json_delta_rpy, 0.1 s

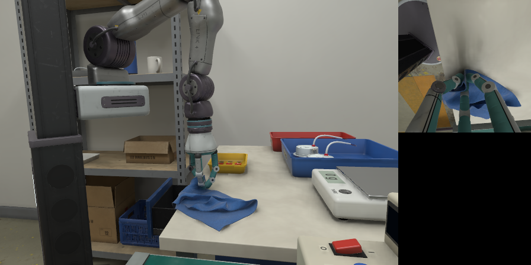R 191 -246 773, 2 -4 -100, 21 -98 4, 1, tips 0 -8 124, 7 4 125, -5 3 124. Camera -153 -757 987, 54 83 -14, 83 -55 -3

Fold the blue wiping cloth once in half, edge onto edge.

{"arm": {"position": {"x": 0.4, "y": -2.8, "z": 16.0}, "rotation": {"roll": 0.7, "pitch": -0.1, "yaw": 0.0}, "grip": 0.42}}
